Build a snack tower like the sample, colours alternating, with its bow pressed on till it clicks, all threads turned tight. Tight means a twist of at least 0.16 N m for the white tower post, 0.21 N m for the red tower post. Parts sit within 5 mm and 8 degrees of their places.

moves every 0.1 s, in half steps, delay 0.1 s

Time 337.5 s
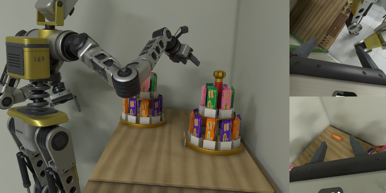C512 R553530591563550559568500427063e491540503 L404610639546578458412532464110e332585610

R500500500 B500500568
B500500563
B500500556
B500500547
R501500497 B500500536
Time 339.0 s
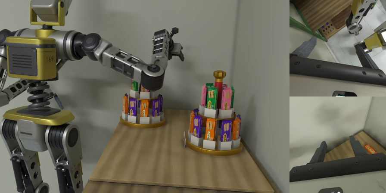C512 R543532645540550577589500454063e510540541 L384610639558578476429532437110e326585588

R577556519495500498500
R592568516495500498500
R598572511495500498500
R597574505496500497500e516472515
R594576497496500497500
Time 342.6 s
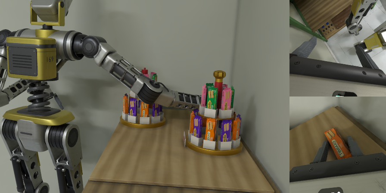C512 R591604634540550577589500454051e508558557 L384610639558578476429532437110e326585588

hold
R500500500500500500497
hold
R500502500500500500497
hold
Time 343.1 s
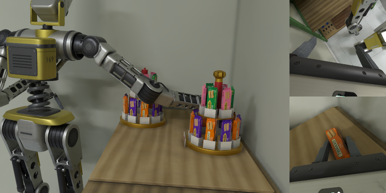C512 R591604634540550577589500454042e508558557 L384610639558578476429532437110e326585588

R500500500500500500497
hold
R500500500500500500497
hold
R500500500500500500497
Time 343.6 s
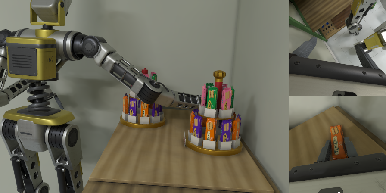C512 R591604634540550577589500454036e508558557 L384610639558578476429532437110e326585588

hold
R500496500
R500482500
R497466499501500502500
R474452497503498505500
R445448495507496510500
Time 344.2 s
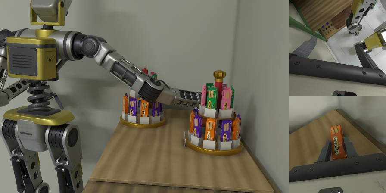C512 R590599634539550577589501454036e509556555 L384610639558578476429532437110e326585588

R412468487511494515500e471484421
R393488471512494516500e449506416
R391496448511496515500e429514412
R400494430512498512500e415516414
R413494415512502507500e402514418
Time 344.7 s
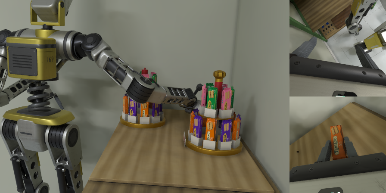C512 R565592625530547583589516458036e499552533 L384610639558578476429532437110e326585588

R425494403508506503500e394512426
R435494396504508500500e385516439
R444496391503508496500e370536464
R451496388498508492500e362550490
R454498385494508492500e371544504
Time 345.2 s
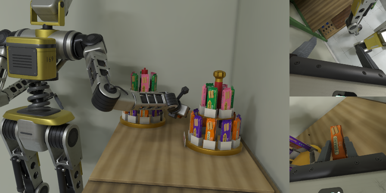C512 R546590598535543583587519454036e469556515 L384610639558578476429532437110e326585588

R456500384489508492500e385530510
R456502384486508489500e398518513
R459510391483508488500e414514519
R465522404484506490500e432514521
R478534440490504494500e460514519
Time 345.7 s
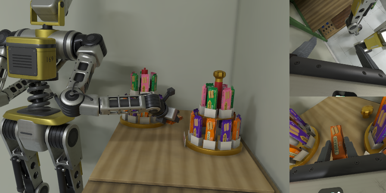C512 R535590567546548574584504446036e439563517 L384610639558578476429532437110e326585588

R490540474495502498500e483512515
R497528495
hold
hold
hold
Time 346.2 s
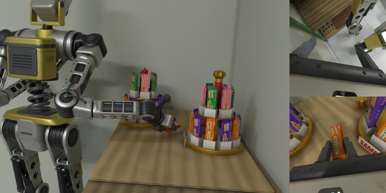C512 R532596562548550572583500445036e434565521 L384610639558578476429532437110e326585588

R496514495
R493528490
R494534492
R496532497
R499520498
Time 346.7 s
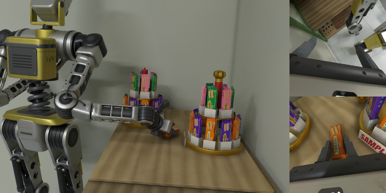C512 R531602560548550572583500445036e433567522 L384610639558578476429532437110e326585588

hold
hold
hold
R500500500498500501506
hold
hold
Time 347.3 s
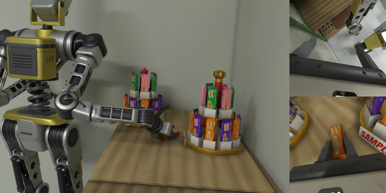C512 R531604560548551572583500445041e434567523 L384610639558578476429532437110e326585588

hold
R500490500
R500474500
R506458504494500505500
R516450515479502517500e531472468
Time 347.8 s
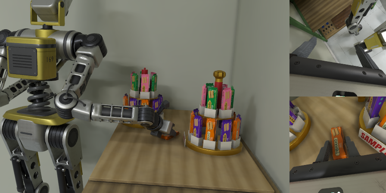C512 R531601560548551572583500445042e433566522 L384610639558578476429532437110e326585588

R523460520465504525500e557482475
R521484521459504530500e579498489
R518502520455504535500e595510504
R515506517453504536500e605502506
R509508514452502534500e610476499
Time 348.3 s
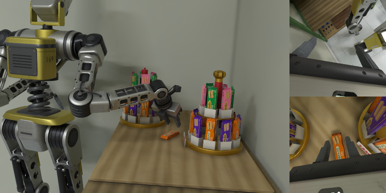C512 R536594565533580550582502442042e450563517 L384610639558578476429532437110e326585588

R502508513452500534500
R498506510452498534500
R497504508452498534500
R499502507452498534500
R499500507452496534500
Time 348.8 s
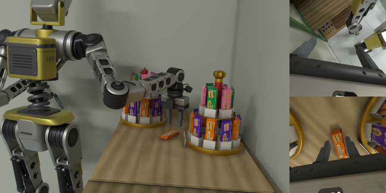C512 R537595568503600507581502441042e481553518 L384610639558578476429532437110e326585588

R500496504453494531500e600440552
R502490504454494529500
R501490502460496523500
R503490501475498516500
R502494499486498509500
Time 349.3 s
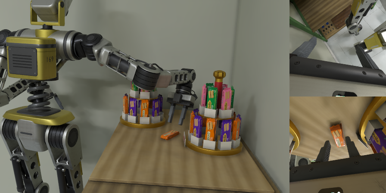C512 R537594569476590464583500444042e506539532 L384610639558578476429532437110e326585588

hold
R501500502498500501500
R501500502
hold
R499508498
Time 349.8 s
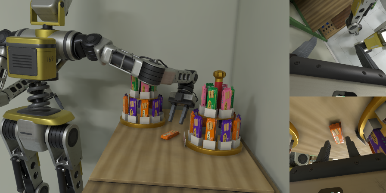C512 R538593569472586458583500445042e509536536 L384610639558578476429532437110e326585588

R496518497
R496530497500502500500
R498540496502504499500
R499542498
R497536499
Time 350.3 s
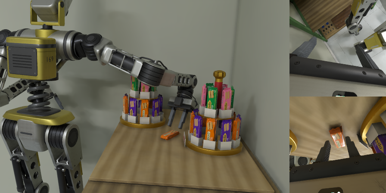C512 R537600569472587459583500444042e509537536 L384610639558578476429532437110e326585588

R500522500
hold
R500502500
hold
hold
R500500500500500500497
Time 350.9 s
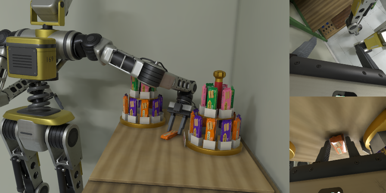C512 R537605568472587459582500443042e509538536 L384610639558578476429532437110e326585588

R500500500500500500496
R500500500500500500497
hold
R500500500500500500497
hold
R500490500
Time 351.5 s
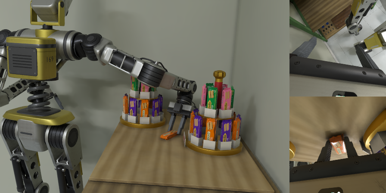C512 R537605568472587459582500443036e509538536 L384610639558578476429532437110e326585588

R501472502
R504452509509494509500
R512438521521484521500
R517444532534474530500
R517462541547466538500
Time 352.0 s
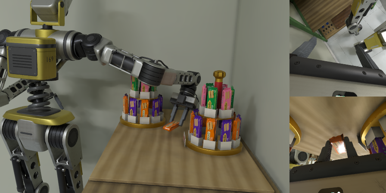C512 R539594572466588466586514451035e509537536 L384610639558578476429532437110e326585588

R513476547554462539500e521476525
R509480547557460535500e521474525
R502480546559458532500
R495480546562458528500e515482522
R488478545563456525500e514480520
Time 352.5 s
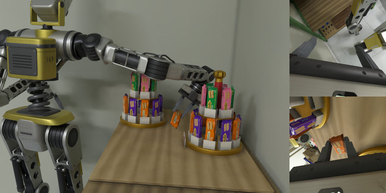C512 R541587584444583495583556504035e514532543 L384610639558578476429532437110e326585588

R481476544564456523500
R473474546567456519500e509494514
R469468546568456517500e508492512
R464462546569456514500e503500507
R459452548569456514500e501506506
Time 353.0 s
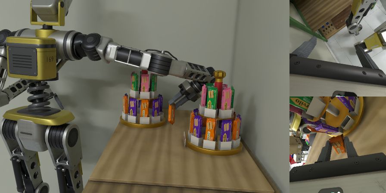C512 R534579597427567515556546569035e517529547 L384610639558578476429532437110e326585588

R456442547565458511500e503496505
R460432546563460508500e506488508
R468452535549468505500
R483494521528482502500
R494518510510492502500
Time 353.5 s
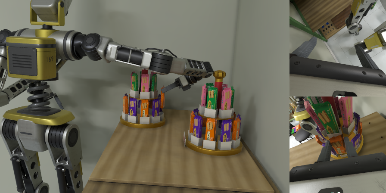C512 R524566608416551519524502597035e518527549 L384610639558578476429532437110e326585588

R499512503503498501500
hold
hold
R500502500
hold
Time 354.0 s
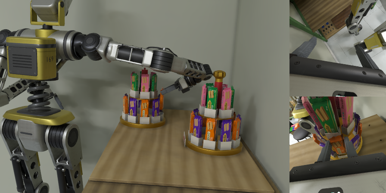C512 R524568609415550519522500598035e519526550 L384610639558578476429532437110e326585588

hold
R500510500
R500522500
R500532500
R500536500e514452535
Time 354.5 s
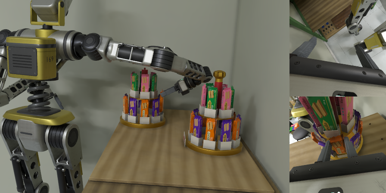C512 R524572609415550519522500598035e519525551 L384610639558578476429532437110e326585588

R500532500e515436546
R502528499
R503518501
hold
hold
